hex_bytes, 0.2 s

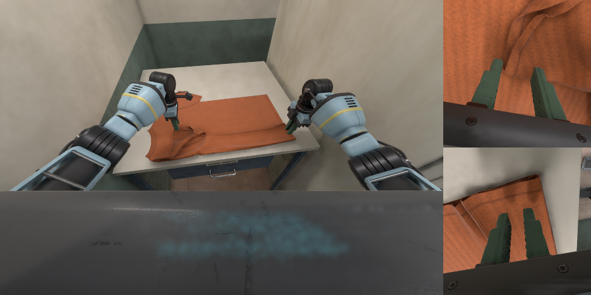R 312 519 472, -11 99 -1, 15 0 -99, 16. L -213 519 503, 1 100 -5, 14 -5 -99, 34. Base. Head 0 54. Camera 714, 0 81 58, 100 0 0

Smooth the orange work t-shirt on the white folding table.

8007FF8007F3800801DA27FD805802800800800B00800800800800800
